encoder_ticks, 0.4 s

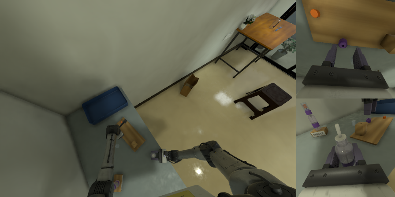R joints 15 21 -108 53 -143 -57 -10, 174 -41 53, 26 96 -9, 97 -26 0, 38. L joints 2 2 -11 76 4 -78 130, 394 188 73, 0 -2 -100, -87 -50 1, 46. Torso joints 658. Base. Camera 221 -14 986, 43 -10 -90, -23 -97 0
2219,2289,823,2651,423,1399,1936,38,2074,2076,1926,2917,2095,1164,3523,46,658,0,0,2048

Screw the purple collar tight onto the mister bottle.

2220,2289,822,2650,422,1398,1937,1,2091,2078,1928,2886,2085,1172,3525,46,658,0,0,2048
